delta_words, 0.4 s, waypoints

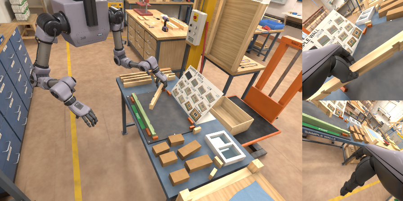R -325 736 682, 0 100 0, 97 0 -23, 96, tips 15 -12 123, 26 105 124, 5 106 125, -16 106 122, -40 102 103. L 136 771 1106, 0 100 0, -94 0 33, 21, tips 15 -29 124, 22 -64 125, 5 -64 125, -12 -43 56, -28 -40 51. Base. Camera 894, 5 64 77, 100 -8 0

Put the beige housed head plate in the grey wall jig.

R away 1 tipaway 0t500500500i500500500m500500500r500500500l500500500 L right 1 up 1 away 1 tipaway 0 close 15t502480494i499510497m500510496r500500500l500500500 B551442547
